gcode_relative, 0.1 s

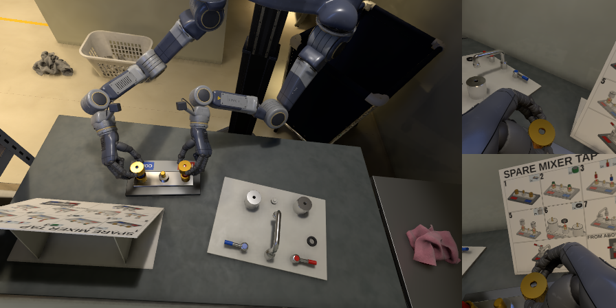R 591 -292 110, 3 73 -68, 100 -4 0, 35, tips 15 20 124, 24 70 125, 6 71 125, -10 43 56, -22 42 51. L 546 -139 124, 62 -39 -68, -54 -84 -1, 35, tips 13 -20 124, 23 -69 125, 6 -71 125, -10 -43 56, -22 -42 51. Base. Camera 884 13 828, -52 -2 -85, -23 96 12

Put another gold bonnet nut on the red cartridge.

T1 G91 G1 X0.1 Y0.1 Z-5.3 A0.0 B0.0 C0.0 S20.3
T2 G91 G1 X-0.5 Y0.8 Z-7.7 A0.0 B0.0 C0.0 S20.5
